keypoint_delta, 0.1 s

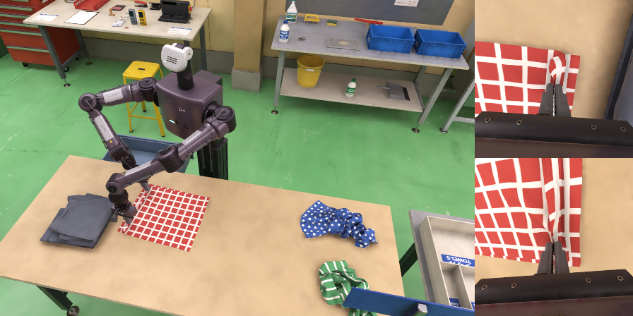R -480 1388 1107, 29 96 -6, -92 29 25, 2. L -534 1390 897, -2 100 1, -97 -2 26, 2. Base. Camera 2217, 1 72 70, 100 -1 0

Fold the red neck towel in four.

R498507502507496501499500503 L500505499493500501501500499 B500500500
